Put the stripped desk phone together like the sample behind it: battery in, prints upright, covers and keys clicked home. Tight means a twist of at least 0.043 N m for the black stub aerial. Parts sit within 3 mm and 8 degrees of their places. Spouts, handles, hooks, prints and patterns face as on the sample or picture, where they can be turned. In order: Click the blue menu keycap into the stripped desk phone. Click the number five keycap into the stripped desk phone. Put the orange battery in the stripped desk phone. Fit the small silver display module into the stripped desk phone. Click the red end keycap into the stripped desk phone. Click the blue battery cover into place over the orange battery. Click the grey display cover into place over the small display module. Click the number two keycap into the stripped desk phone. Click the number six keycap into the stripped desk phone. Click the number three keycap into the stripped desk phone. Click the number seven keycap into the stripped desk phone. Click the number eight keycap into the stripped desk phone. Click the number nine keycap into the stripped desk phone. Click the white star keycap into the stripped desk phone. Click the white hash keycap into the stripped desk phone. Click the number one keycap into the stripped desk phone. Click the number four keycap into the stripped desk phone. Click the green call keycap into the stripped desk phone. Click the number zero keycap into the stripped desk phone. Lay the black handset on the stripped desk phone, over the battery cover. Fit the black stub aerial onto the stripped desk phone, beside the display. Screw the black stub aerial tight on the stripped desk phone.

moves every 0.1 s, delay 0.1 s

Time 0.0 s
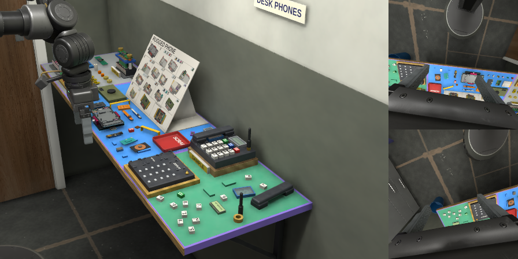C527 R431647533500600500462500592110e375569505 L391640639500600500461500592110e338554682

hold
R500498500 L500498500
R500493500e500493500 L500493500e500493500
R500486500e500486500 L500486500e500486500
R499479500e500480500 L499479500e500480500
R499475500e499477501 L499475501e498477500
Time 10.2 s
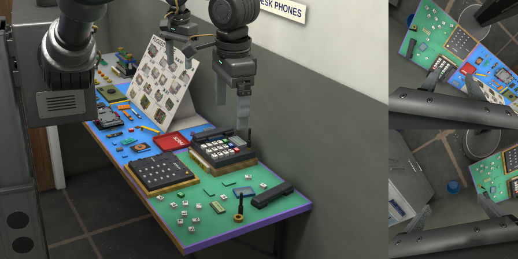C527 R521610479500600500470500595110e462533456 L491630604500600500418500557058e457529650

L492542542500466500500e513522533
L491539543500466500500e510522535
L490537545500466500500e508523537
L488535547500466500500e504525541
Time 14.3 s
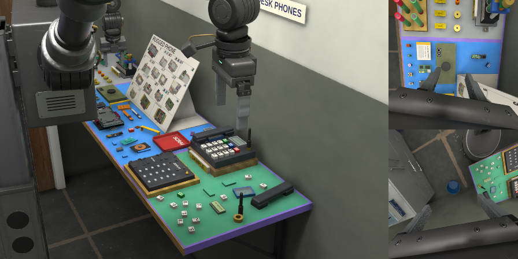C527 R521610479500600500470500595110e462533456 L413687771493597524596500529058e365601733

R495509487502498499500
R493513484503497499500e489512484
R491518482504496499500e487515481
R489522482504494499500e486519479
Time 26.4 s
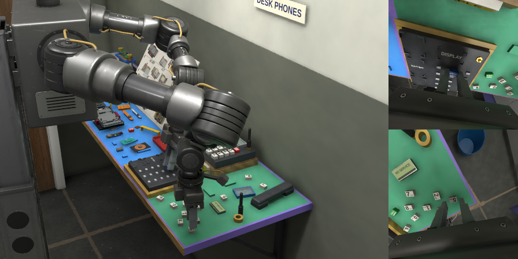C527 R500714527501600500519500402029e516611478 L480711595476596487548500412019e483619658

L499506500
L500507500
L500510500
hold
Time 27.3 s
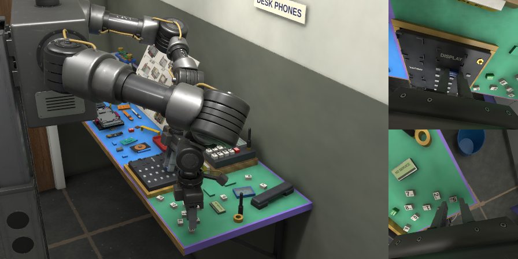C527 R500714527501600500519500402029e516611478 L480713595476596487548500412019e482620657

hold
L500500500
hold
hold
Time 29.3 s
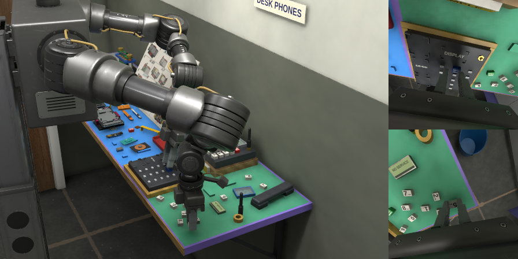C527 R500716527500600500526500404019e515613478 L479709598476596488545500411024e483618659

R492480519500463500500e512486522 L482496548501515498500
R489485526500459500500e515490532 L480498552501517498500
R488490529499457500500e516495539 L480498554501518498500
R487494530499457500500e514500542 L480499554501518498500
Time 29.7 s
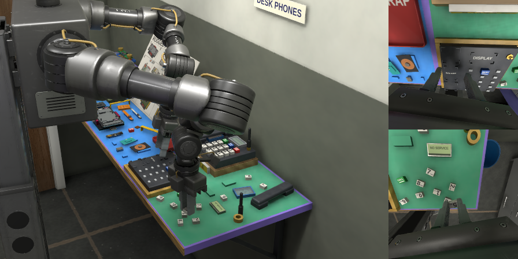C527 R496709535500600500571500429019e519608485 L472707617477597494525500403058e480614673

R487496530500458500500e511501542 L481499552500517497500
R487497530500458500500e509502542 L480500552500517497500
R487498531500458500500e507503542 L480500552500518498500
R487498531500458500500e505502542 L480500552500518498500
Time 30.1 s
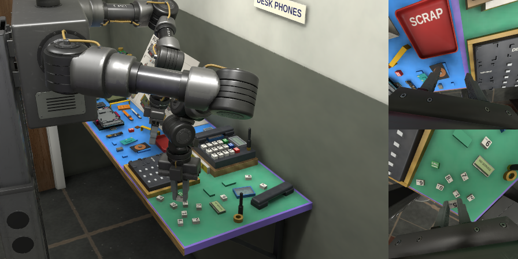C527 R491707547500600500598500482019e524608503 L464707638481598500500500400058e473610689

R487499531500458500500e503501543 L480500552500517498500
R487499530500458500500e502501540 L480500552500517497500
R487499530500458500500e500501539 L481500552500517497500
R487499530500457500500e497501540 L480500553500518497500
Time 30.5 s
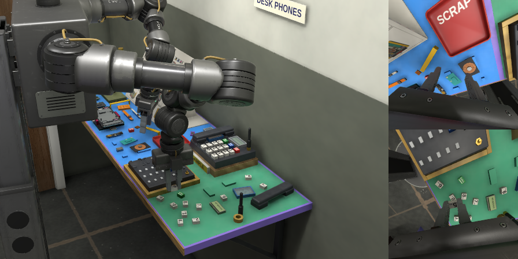C527 R486707559500600500591500541019e525609520 L455707659485599503476500403058e461607706

R487499531500457500500 L480500553500517498500
R486500531500457500500 L480501553499517498500
R486501530500458500500 L480501552499518498500e436500539
R487501530500458500500 L480501552499518498500
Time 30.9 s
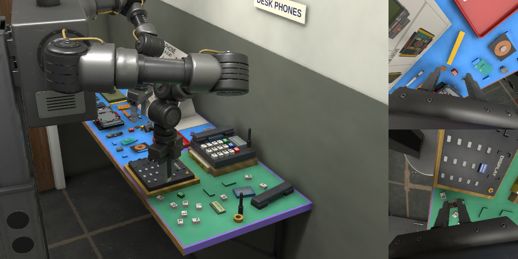C527 R480706572500600500552500586019e523609536 L447707681489599506453500412058e441605723

R487501530500457500500 L480501552499518498500
R487501530500457500500 L481501552498517497500
R488502528500458500500e488497533 L481501551498518498500e429500516
R490503524500462500500 L481502549498518498500e436501509
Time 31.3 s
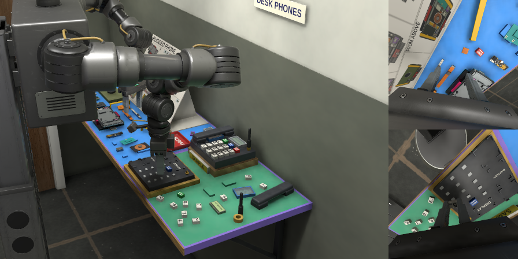C527 R475707584500600500494500600019e519610551 L439708702494600505433500426058e413604734

R492505518500467500500 L481503548499518498500e446498504
R496506510500478500500 L484503542499518498500
R499505503500487500500 L487503538498518498500
R500503500500494500500 L488505532498518499500
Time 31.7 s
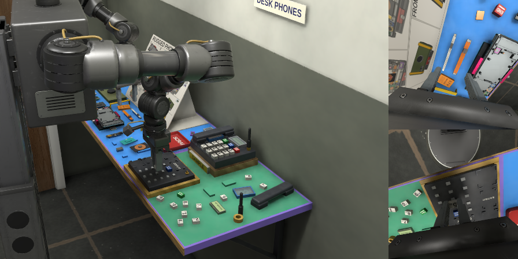C527 R472709590501600500455500589019e515610560 L431709721498600504417500445058e389603737

L489506528498517499500
R500500500 L492509521498516499500
L495511516498514499500
L498511508499509499500
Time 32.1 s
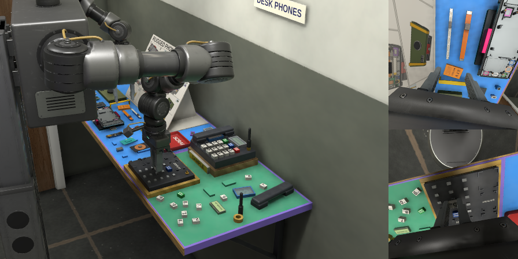C527 R472709591501600500452500588019e515610560 L427712731500600501406500465058e381603736

L499509503499505500500
L500505500500502500500
hold
hold
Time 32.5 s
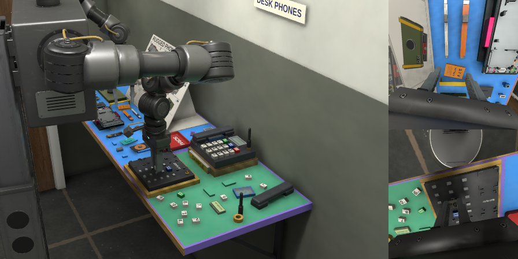C527 R472709590500600500452500588019e515610560 L427715733500600500404500472058e382604736

L499499499500500500500
hold
R499502499
R498506498
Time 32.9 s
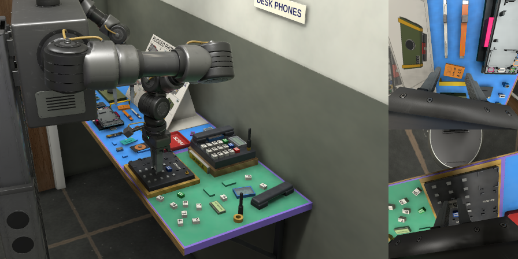C527 R472709590501600500452500588019e515610560 L427715733500600500404500472058e381604736

R498508499
R499508500
R500507500
R500507500
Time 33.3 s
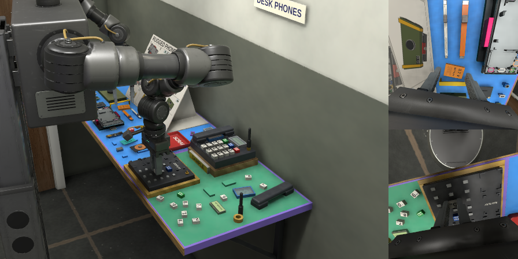C527 R471713590501600500452500588019e514613560 L427715733500600500404500472058e381604736

R500507500 L500500500
R500508499
R500510499
R500510499500500501500
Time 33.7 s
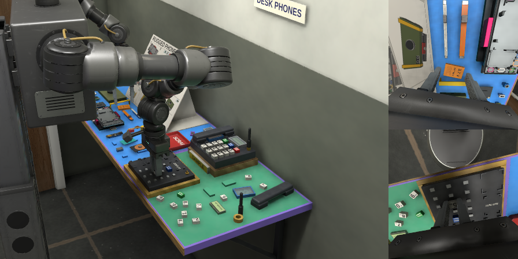C527 R471713590501600500452500588019e514614560 L427715733500600500404500472058e381604736

R500508499
R500504499
R500502499
L501499500
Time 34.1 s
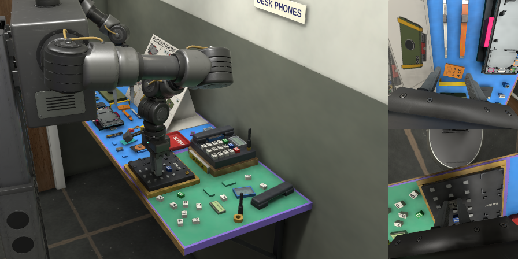C527 R471713590500600500452500588019e514614559 L427715733500600500404500472058e381604736

hold
hold
hold
R500500500500500500500
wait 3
R500500500500500500510 L498502501
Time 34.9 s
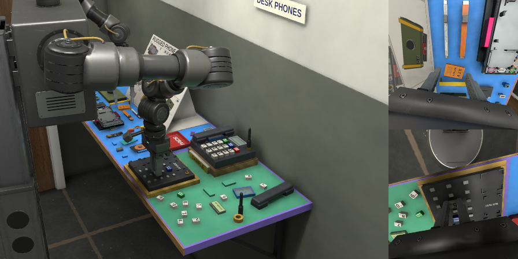C527 R471713590500600500452500588019e514614560 L427715733500600500404500472058e381604736

R500500500500500500505 L496504502
L496508502
L498511501
L500511500
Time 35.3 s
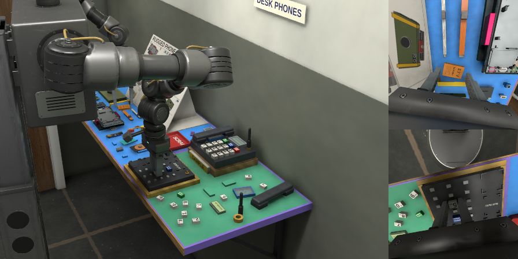C527 R471713590500600500452500588024e514614560 L426717733500600500404500472058e381605736

L500509500
L500506500
L500503500500500500460
L500501499500500500460
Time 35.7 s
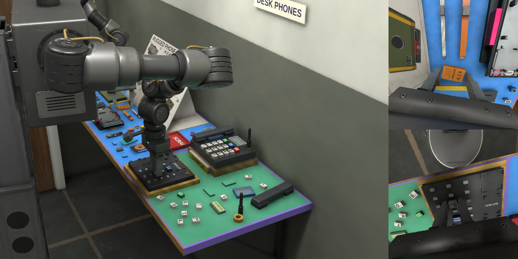C527 R471713590500600500452500588024e514614560 L426721734500600500404500472058e383606736

L500501499500500500460
L500501499500500500490
R500499500 L500500499500500500490
R500495500 L501498497500500500490
R502489498500502500500 L502495496
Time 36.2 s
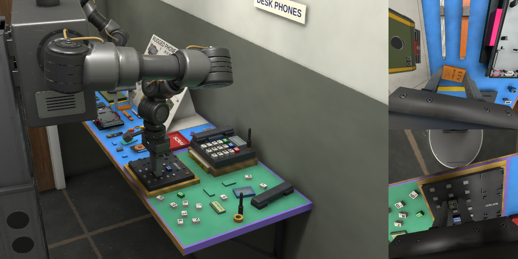C527 R471713590500600500452500588024e514614560 L426721733500600500404500472049e384606736

R509486491500509500500 L502488497
R520486483500517501510 L501481497500499500500
R533490473500528500500 L503475491500492500500
R542495466500536500500 L506475482500483500500
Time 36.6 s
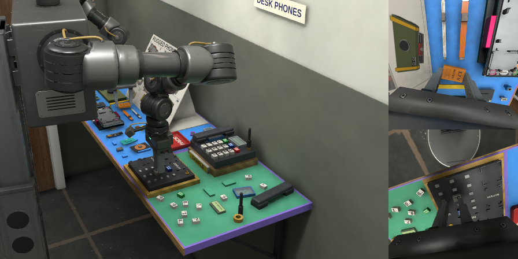C527 R475708587500600500463500593024e517609555 L426717732500600500404500472049e382605736

R546498463500541500500 L511481467500472500500
R547500463500542500500 L515487455500464500500
R548501463500542500500 L517492447500459501500
R547502463500541500500 L517496446500458501500e542505501
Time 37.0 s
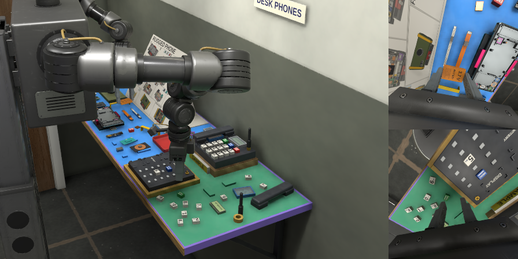C527 R493707573500600500517500599034e524607531 L431708720501600500420501440049e383604736

R546504463500541500500 L518498447500458500500e547504500
R544507464500541500500 L518498446500458499500
R534513472500537500500 L517498447499458500500
R524517481500532500500e496511480 L516499446499458500500
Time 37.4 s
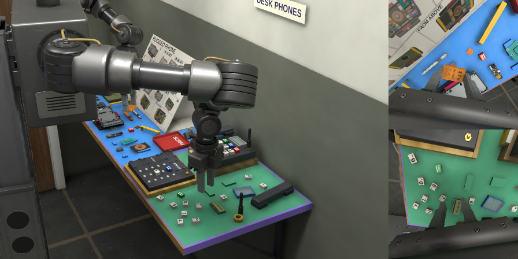C527 R512708559500600500569500573034e525606509 L438707698500600501466501406049e402606736

R512516491500522499500e498509493 L517499447499458500500
R505512497500513499500 L517499447500458500500
R500506500 L517499447500458500500
R500502500500502500500 L517499445500458500500e571508459
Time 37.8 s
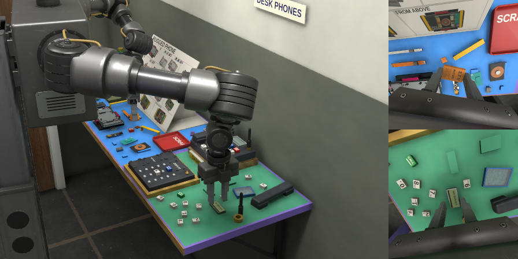C527 R519715553500600500589500545034e524610503 L445707677500600500523500403049e427611729

R500500500500500500500 L518500445500457500500e568506454
L518500446500457500500e562506448
L517500446499457500500e554505446
L517500447499458500500e550497441
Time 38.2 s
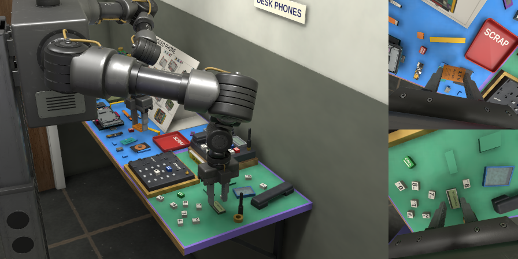C527 R519715553500600500590500544034e524611504 L453707655500600500574500432049e455614711

L517500446500458500500e548491438
L517500447500458501500e537496439
L517501447500458500500e529500444
L516502448499458500500
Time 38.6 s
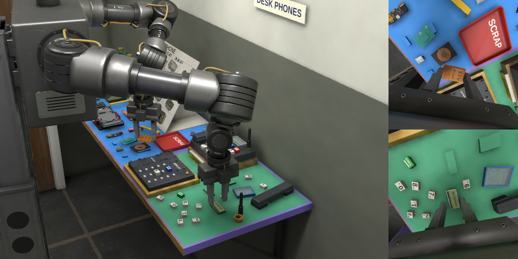C527 R519715553500600500590500544034e524611504 L460707633500600500599500484049e474612686

L513503456499462500500
L510504466500467500500e512498462
L506505480500478500500e508494474
L504505490500487499500e504498487
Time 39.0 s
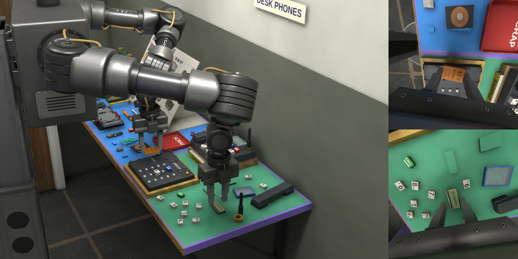C527 R519715553500600500590500544034e524611504 L465708615500600500593500536049e482614668

L501504498e500503498
L500502501500498500500e500501500
L500500501
hold
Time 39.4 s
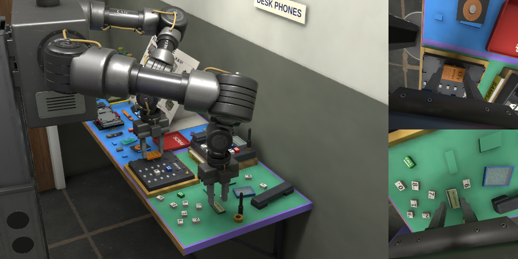C527 R519715553500600500590500544034e524611504 L467710613500600500588500547049e482613664

hold
L500502499
L500504500500499500500
L500505500
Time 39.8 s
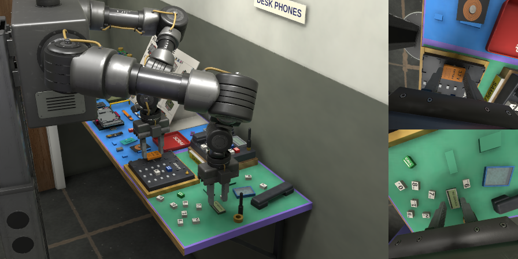C527 R519715553500600500590500544034e524611504 L467710613500600500588500547049e483613664

L500504500
L500504500
L500505500
L500507500
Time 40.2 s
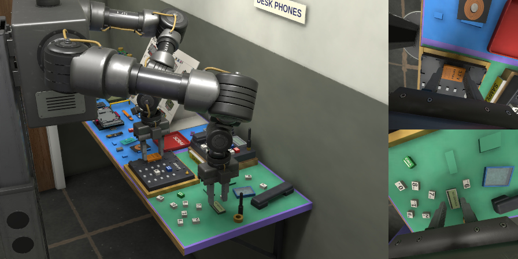C527 R519715553500600500590500544034e524611504 L467712613500600500588500548049e482615664

L500509500
hold
R500500500
L500504500
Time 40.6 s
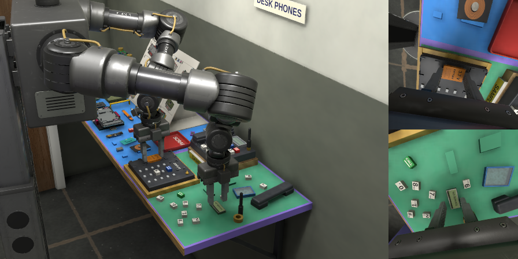C527 R518715553500600500590500544034e524611504 L467713613500600500588500548049e482616664

L500501500
hold
hold
hold
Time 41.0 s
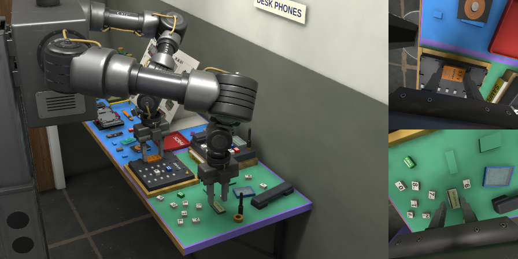C527 R519715553500600500590500544034e524611504 L467713613500600500588500548049e482616664

L500500500
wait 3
R500506500 L500500500500500500510
R500512500 L500500500500500500506
R500514500
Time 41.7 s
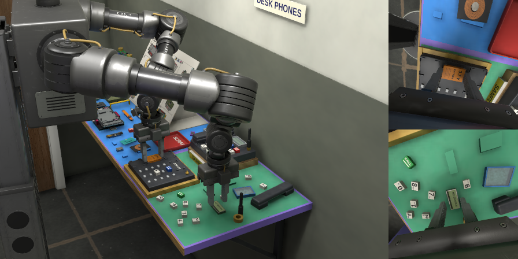C527 R519717553500600500590500544034e523611504 L467713613500600500588500548049e482616664

R499512500
R500508500
R499504500500500500466
hold
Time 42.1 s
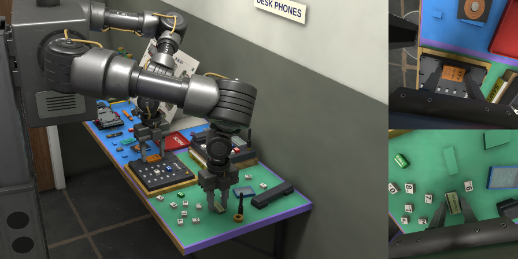C527 R519721553500600500590500544034e523615504 L467713613500600500588500548055e482616664

hold
R500500500
R500499500 L500499500
R500495500 L500494500
R500488501 L499488502500499500500
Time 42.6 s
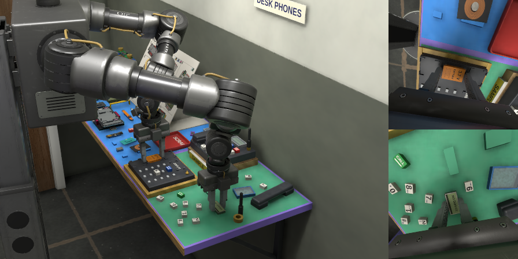C527 R519721553500600500590500544025e523615505 L467713613500600500588500548055e482616664

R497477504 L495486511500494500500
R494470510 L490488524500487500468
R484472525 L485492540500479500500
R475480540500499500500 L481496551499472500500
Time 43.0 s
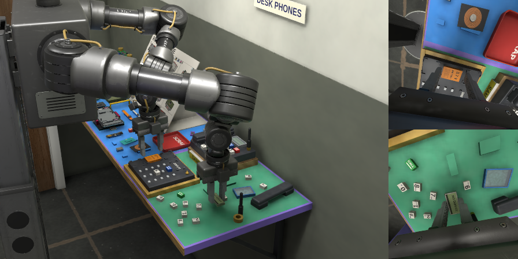C527 R518713555500600501590500544025e524610505 L465708617500600501583500556055e481612669

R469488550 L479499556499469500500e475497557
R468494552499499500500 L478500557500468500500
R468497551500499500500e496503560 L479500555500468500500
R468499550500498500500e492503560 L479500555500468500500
